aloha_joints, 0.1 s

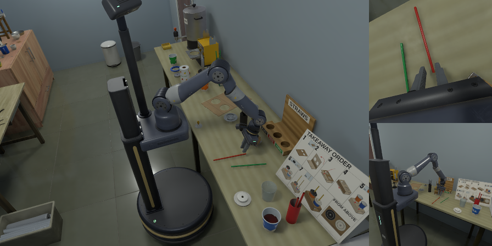R joints 30 64 74 -9 61 -17, 432 -252 833, -34 4 -94, 12 99 0, 24. Torso joints 570. Base. Camera -84 -1216 1938, 15 76 -63, 95 -28 -11
[0.525, 1.115, 1.288, -0.160, 1.066, -0.305, 0.22, 0.570, 0.000, 0.000, 0.000]

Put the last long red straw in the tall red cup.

[0.528, 1.163, 1.281, -0.165, 1.026, -0.299, 0.22, 0.570, 0.000, 0.000, 0.000]
